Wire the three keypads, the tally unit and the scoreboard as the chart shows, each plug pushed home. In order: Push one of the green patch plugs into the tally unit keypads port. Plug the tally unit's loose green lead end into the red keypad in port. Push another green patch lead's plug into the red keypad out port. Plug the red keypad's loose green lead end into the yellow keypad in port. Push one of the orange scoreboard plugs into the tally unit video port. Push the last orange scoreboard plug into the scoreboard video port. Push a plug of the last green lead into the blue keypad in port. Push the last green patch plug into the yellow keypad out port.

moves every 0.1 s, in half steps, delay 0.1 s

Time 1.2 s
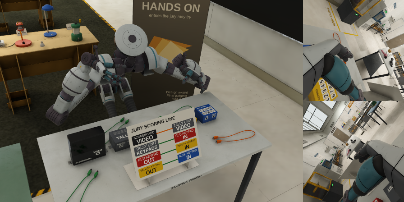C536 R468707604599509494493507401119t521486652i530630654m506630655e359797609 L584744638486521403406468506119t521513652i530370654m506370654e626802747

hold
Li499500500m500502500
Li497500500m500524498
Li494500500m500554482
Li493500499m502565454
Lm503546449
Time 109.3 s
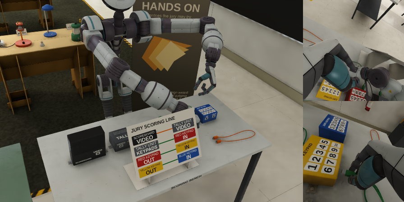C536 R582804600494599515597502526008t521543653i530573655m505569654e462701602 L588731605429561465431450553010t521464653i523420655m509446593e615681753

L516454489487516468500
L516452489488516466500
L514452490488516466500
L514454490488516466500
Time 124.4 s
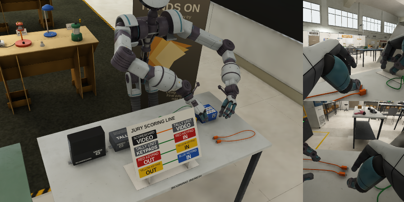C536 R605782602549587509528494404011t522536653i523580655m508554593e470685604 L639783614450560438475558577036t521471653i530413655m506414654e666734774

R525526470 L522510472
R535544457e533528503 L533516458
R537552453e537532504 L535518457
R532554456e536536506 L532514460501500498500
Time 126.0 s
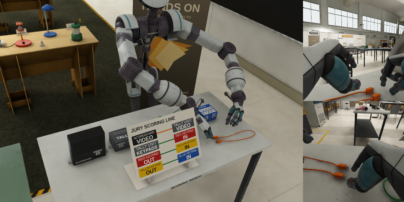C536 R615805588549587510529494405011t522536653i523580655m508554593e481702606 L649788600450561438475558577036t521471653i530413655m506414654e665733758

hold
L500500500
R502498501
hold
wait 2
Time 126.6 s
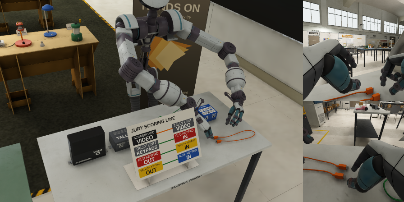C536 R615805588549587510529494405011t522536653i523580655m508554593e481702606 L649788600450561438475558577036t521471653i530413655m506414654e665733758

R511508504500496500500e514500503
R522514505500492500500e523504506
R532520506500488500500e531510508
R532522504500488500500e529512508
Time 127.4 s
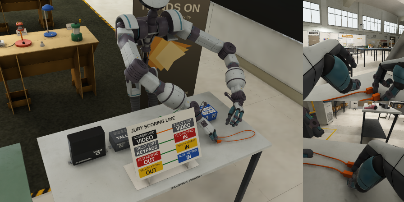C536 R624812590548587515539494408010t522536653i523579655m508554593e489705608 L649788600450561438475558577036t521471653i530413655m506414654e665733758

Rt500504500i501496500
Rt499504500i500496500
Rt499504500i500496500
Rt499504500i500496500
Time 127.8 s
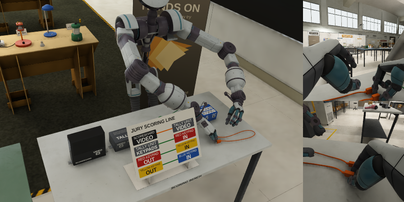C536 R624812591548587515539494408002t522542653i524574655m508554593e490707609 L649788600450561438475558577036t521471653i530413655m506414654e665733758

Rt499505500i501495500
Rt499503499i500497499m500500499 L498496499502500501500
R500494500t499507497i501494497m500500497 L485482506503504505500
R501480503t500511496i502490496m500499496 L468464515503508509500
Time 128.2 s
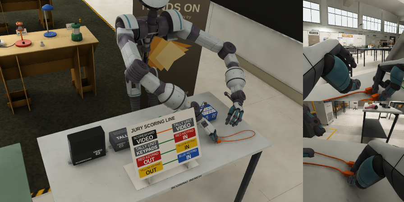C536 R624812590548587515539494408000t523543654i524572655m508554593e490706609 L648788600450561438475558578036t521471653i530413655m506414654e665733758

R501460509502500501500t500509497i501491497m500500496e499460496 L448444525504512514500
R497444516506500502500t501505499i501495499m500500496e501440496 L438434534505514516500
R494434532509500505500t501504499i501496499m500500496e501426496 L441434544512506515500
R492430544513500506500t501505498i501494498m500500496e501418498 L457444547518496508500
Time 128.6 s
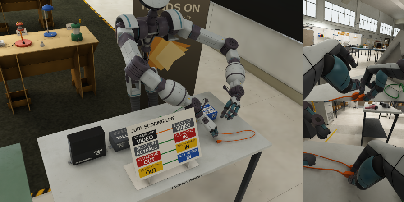C536 R624804593547587516538497408000t521544653i524572655m509554587e490700608 L638776606440557444476553581036t521471653i530413655m506414654e669725761

R492424556518498508500t501507498i501493498m500500496e504406501 L490472537520482498500
R494420557522500509500t502508498i501492498m500500496e499410502 L522500522518474489500
R503422549527500513500t502510497i501491497m500500496e504420506 L540526511516470484500
R514434534531500515500t502511497e512440508 L547532505515468482500
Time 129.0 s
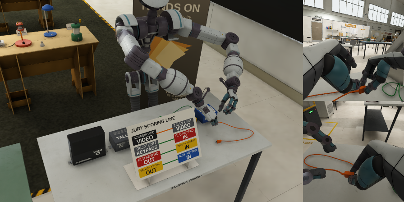C536 R622791602544586525538507408000t522544653i524572655m509554583e489684608 L636772612447565445467544584036t521471653i530413655m506414654e671718770

R531446508532498513500i502490497m500501498e522466509 L548532501511468478500
R540466488530498512500m500501498e532496511 L547530503508468477500
R546486471526498511500e539526509 L543530504502468475500
R547494461522500509500e539544509 L539522503496468473500
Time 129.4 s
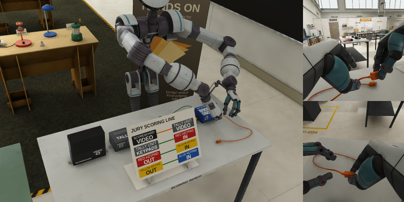C536 R626781606536583542536529412000t522544653i525572655m509555579e493677609 L646779613469575442455542579036t521471653i530413655m506414654e668728775

R543504460520500509500t502509498i501491497e539558509 L525514506490470473500
R538508462519500506500t502510497i501490496e539560511 L514506509481476475500e461584521
R532506466513500504500 L499490508473484474500
R526506473509500503500t502507498i501494498 L489484507470490477500
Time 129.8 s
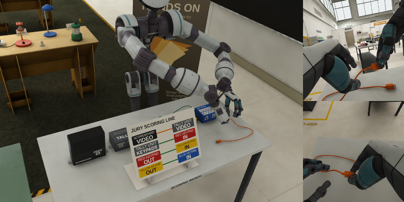C536 R636780598530577556534546418000t522544653i525571654m509555579e501687611 L653781614496573432450557565036t521471653i530413655m506414654e662743779

R515506486506500502500t501503499i500497499 L481484506469494479500
R506502494m500500501 L480488502470496482500
R501500498m500500502 L479494493474498483500e437586504
L478500484479498487500
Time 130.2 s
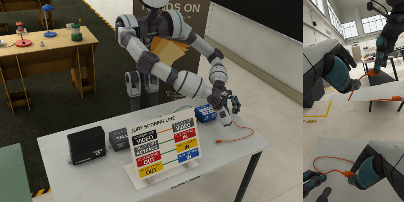C536 R639781595529576559534549420000t522544653i524572655m509555579e505693613 L650776614508558419457575550036t521471653i530413655m506414654e652760784

L479508474486498491500
L480512470491500495500
L489508477
L494506492498500499500
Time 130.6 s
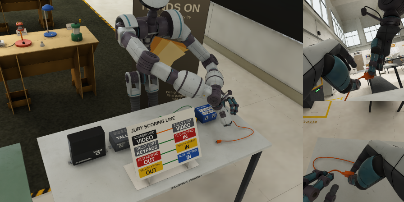C536 R638781595529576558534549420000t522544653i524572655m509555580e505693613 L647777609511550414461582542036t521471653i530413655m506414654e642772781

hold
hold
hold
L491506489496494501500
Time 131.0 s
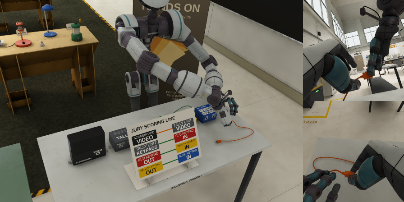C536 R638781595529576558534549420000t522544653i524572655m509555580e505693613 L646777609511549414461582542036t521471653i530413655m506414654e641774780

L481512475494490500500
L473520466494488500500
L480514464494490500500t500498500i500503500m500501500e463534458
L487512470t500495500i500506500m500505500e475522466
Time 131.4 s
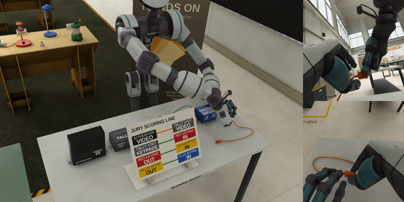C536 R638781595529576558534549420000t522544653i524572655m509555580e505693613 L643780604516546413458583536036t521471653i530413655m506414654e634780776

L494510479i500506500
L497508489t500495500i500506500m500505500
L499502496t500496500i500506500m500505500
Lt500496500i500506500m500505500
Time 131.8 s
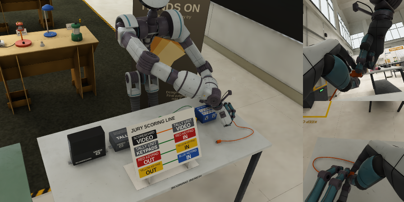C536 R638781595529576558534549420000t522544653i524572655m509555580e505693613 L642781600518545413458584535025t521466653i530420655m506419654e631783771

Lt500496500i500507500m500505500
Lt500496500i500502499m500505500
Lt500501500i500501499m500505500
Lm500505500
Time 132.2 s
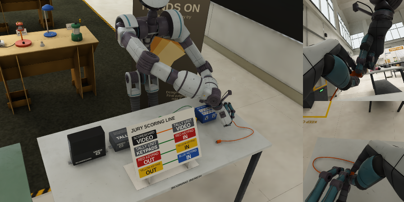C536 R638781595529576558534549420000t522544653i524572655m509555580e505693613 L642781600518545413458584535016t521462654i530424655m506426654e631783770

Lm500505500
Lm500505500
Lt501490498i500506499m500501499
Lt501481495i500511497m500503498
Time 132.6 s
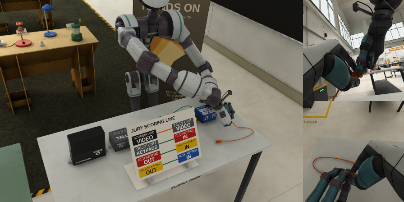C536 R638781595529576558534549420000t522544653i524572655m509555580e505693613 L642781600518545413458584535015t522464654i530425655m506431655e631783770

Lt502476493i499514495m500506496
Lt502481494i499512495m500506497
Lt502482495i499512496
Lm501505498
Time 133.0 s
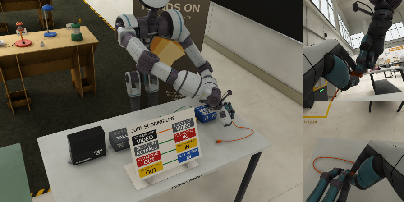C536 R638781595529576558534549420000t522544653i524572655m509555580e505693613 L642781600518545413458584535012t521461653i530426654m505430654e631783770

hold
hold
hold
L502500501
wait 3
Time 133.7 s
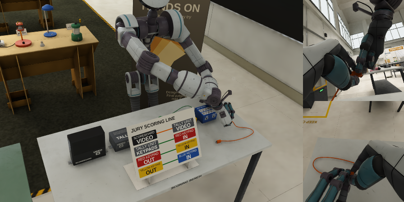C536 R638781595529576558534549420000t523544653i524573655m509555580e505693613 L642781600518545413458584535012t521461653i529426655m506430654e631783770

Rt501502500i500498500m500500501
R498498499t499500500i500499500m500500501
Rt500499500i500501500m500500499
R497498497m500500499 L500498500
R487490483498500499500t500499500i500501500
R473482468494500498500t500498500i500501500
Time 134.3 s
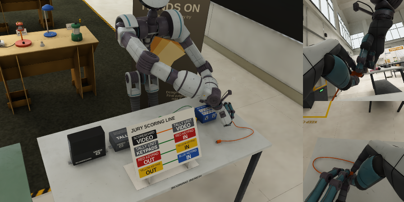C536 R638781595529576558534549420002t523542653i524574655m509555580e505693612 L642781600518545413458584535012t521461653i529426655m506430654e631783770

R460492457483500494500t500495500i499505500m500500501e457472484
R454514460474500489500t499494500i499505500m500498504e454468485 L502500501
R458536467468502487500i499504500m500497506e460468487 L522502511
R465544473467502485500i500502500m500497506e471470492 L546500520
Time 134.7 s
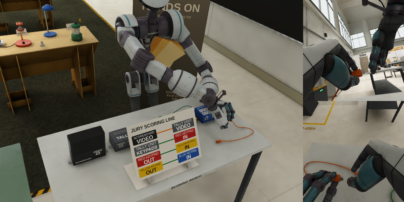C536 R630781586533581548536536414009t522537653i523578655m509554583e498688610 L642781600517545413458584535012t521461653i529426655m506430654e631783771

R470550482468500487500m500501507e483478494 L559502526
R472546482470500488500i500501500e483494494 L559500524
R474546483472500489500m500502504 L550500521
R472552482474500489500 L542500518
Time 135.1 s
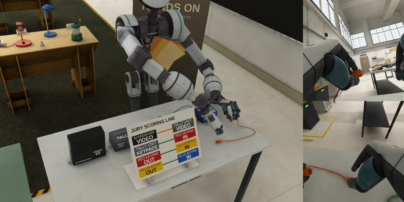C536 R625791582541586530538514408011t522536653i523580655m509554591e493684609 L654781605517545413457584535012t521461653i529426655m506430654e634781775

R474554483475500492500m500500502 L528498511
R478554484480502491500e460582493
R487548489485502493500
R492542493491500495500
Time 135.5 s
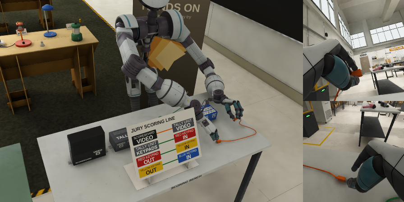C536 R620801578546587516538497408011t522536653i523580655m509554593e485697607 L658781607517545413458584535012t521461653i529426655m506430654e635780777

R496530499
R498516499498500499500
hold
hold
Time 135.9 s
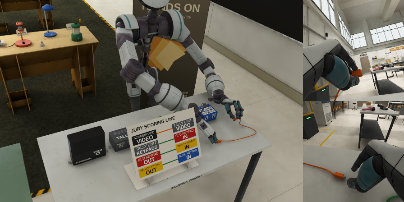C536 R620806578547587514538494408011t522536653i523580655m509554593e483705607 L658781607518545413458584535012t521461653i529426655m506430654e635780777

hold
hold
R515508507
R529518514
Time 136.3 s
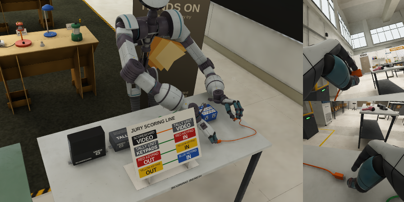C536 R620806577547587514538494408011t522536653i523580655m509554593e483705607 L658781607518545413458584535012t521461653i529426655m506430654e635780777

R538528519
R537530516t500501500i500498500e536524512
R528526511t500504500i501495500e530520512
R518520508e520516509
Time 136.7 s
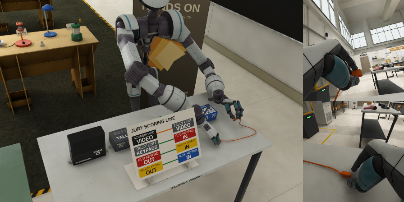C536 R627811581547587514538494408010t522537653i523579655m509554593e489710609 L658781607518545413458584535012t521461653i529426655m506430654e635780777

R506510502t499504500i500495500
R501508503t499504500i500495500
Ri500495500
Rt499503500i501495500
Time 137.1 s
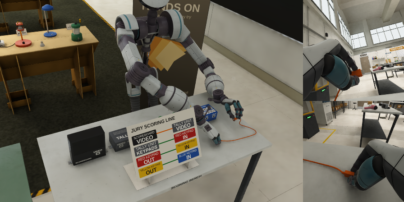C536 R628812581547587514538494408002t523542653i524574655m509554593e492711610 L658781607518545413458584535012t521461653i529426655m506430654e635780777

Rt499501499i500497499
R500506500t499505498i501494497m500500498 L499498497
R500494500t500510497i502490496m500499496 L480490489500506500500e508492494
R497478501t500511497i502490497 L457478477500512500500e515488488
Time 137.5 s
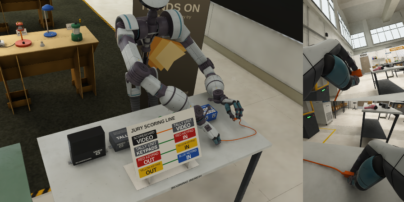C536 R628812581547587514538494408000t523542653i524571654m509554592e492711610 L658781607517545413458584535012t521461653i529426655m506430654e635780777

R491458503503502499500t500509498i501492498m500500496 L435466468500520500500e518484478
R480450510507504498500t500504499i500495499m500500496 L422460463500524500500e517484474
R460446518512510496500t501503499i500496499m500500496 L410456460501526498500t502481495i500513496e519480468
R442450529516514495500m500500496 L406454458501528498500t502479493i500514495m500507497e522476461
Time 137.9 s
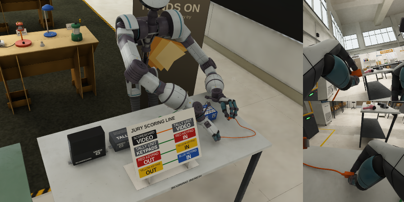C536 R627806582548586515537496407000t521543653i524571655m509554587e489706608 L646776601507545411462584540012t521461653i529426655m506430654e638777774

R422456537521518494500m500500497 L404456458500530500500t502480494e525474458
R412458542525520494500t501506499i501494498m500501497 L404454458500530500500t502479493i499515495
R405462546527522494500t501507498i501493497m500501497e394482488 L404454458500530500500t502476492i499516494m501508496
R404460548530522493500t501508498i501492497m500501497e395480492 L404454460503530499500t502478493i499515495m501507497
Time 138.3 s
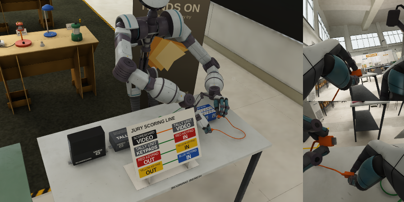C536 R613796589554582520525507403000t522543653i524571655m509554583e472702605 L626767593491545411471584546012t521461653i530426655m506430654e642772765

R404460548530520493500t502510497i501492497e395480499 L403454461503530499500t502480494i500514495
R403464550530520493500t502510497i502490497m500501498e394486503 L404458464503530497500t502479493i500515495m500507497
R402462547530522493500e394488507 L401456463503532497500t502476492i500516494
R403460544530524493500e392486513 L400454465505532497500t502475492i499517494m500508497
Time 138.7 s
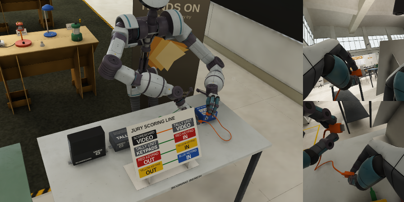C536 R594788599562574526511524404000t522543653i524571654m509555580e450699605 L606758586474547416482583552012t521460653i530426655m506430654e647764754

R406458536532524494500i501490497e395486518 L399456468506534496500
R409458527532524494500e398484523 L398456470506534494500
R413460520532522492500e401484526 L396462476509536492500
R418458511532524492500e404482529 L395462480509536492500
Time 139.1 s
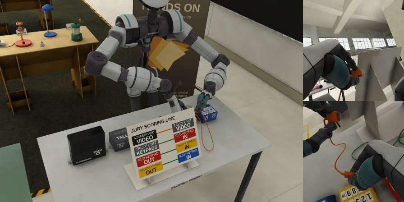C536 R576779607570565528497543410000t522543652i524571655m509556579e429697608 L585750580457551425497582557012t521460653i529425655m506430655e652751739

R423456504532524492500e408480530 L397464487512536489500
R425456498532524494500e413480534 L399468494513536487500
R429458493530524493500e417480535 L410472504514534484500
R432456488530524491500 L418478513516532482500
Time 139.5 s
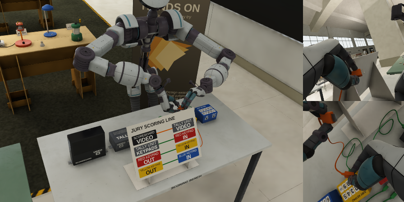C536 R560770609579555528485561422000t522543652i524571655m509556579e411694615 L564744578445559441516577561012t521460653i529425655m506430655e655732723

R434458484530524491500 L434484522520530479500
R437456481530524491500t502509498i501492497 L443484525520528477500
R439454475530524491500t502510497i501490496 L459486528521526475500
R442456472530524491500 L471490530523522474500
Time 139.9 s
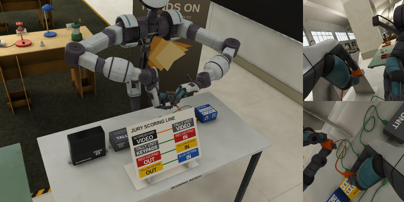C536 R546760605587543523477578443000t522543653i524571655m509556579e395691623 L549740584444574462542564564012t521460653i529425655m506430655e656705711

R444456466530524493500t502509497i501492497e447486539 L483492532526520473500
R446458465530524493500t502507498i501493498e454486535 L491490533527518471500
R449456462530522493500t502506498i501494498 L501492534527516471500e463368477
R453464465530522493500t502507498i501492498 L509498535525514468500
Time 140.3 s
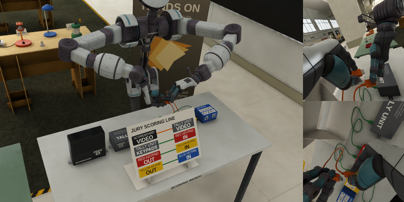C536 R535751598593534515473590465000t523543652i524571655m509556579e384689631 L546739591455588483560544566012t521460653i529425655m506430655e651676704

R460460463526520492500t501508498i501491497 L516496535525512468500
R463464465523518493500t501510498i501490497 L520494534525512470500
R465470465521518494500t501510497 L525498534522510472500
R470470469518516496500 L527498528520508473500
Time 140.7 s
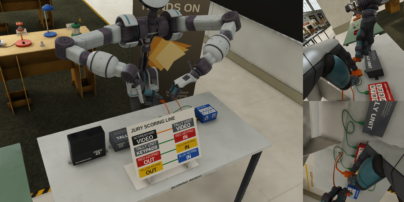C536 R526743591596527508475596485000t523544653i524571655m509556579e378688637 L550740599473596501572520566012t521460653i529425655m506430655e643654701

R475474473516514495500 L523498525518506477500
R478478476516512497500t501506499i501493498 L520500522515504482500
R482482479514510496500t501505499i501494498 L515502518511502485500
R487482483509508497500t501503499i501496499m500500501 L513500513508502488500t502478493i500516495
